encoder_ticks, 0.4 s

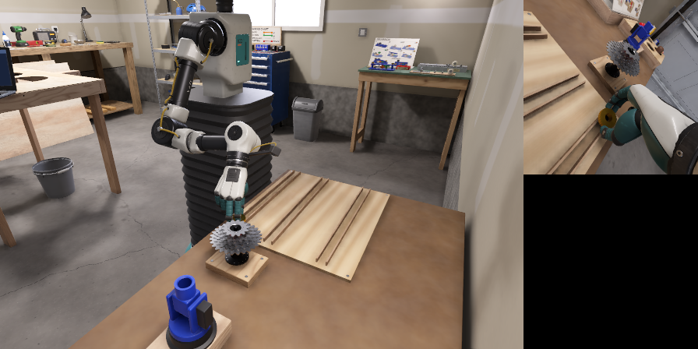R joints -4 31 106 -5 -89 76, 373 -471 818, 0 0 -100, 34 -94 0, 35, tips 15 22 124, 23 72 125, 6 72 125, -10 40 63, -21 40 57. Torso joints 359. Base. Camera 801 -1041 1300, -47 76 -44, 85 52 0
1998,2401,3251,1989,1036,2913,35,15,22,124,23,72,125,6,72,125,-10,40,63,-21,40,57,359,0,0,2048

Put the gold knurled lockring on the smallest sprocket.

1997,2405,3258,1993,1031,2915,20,16,37,121,22,62,124,6,63,123,-10,40,59,-21,40,54,359,0,0,2048
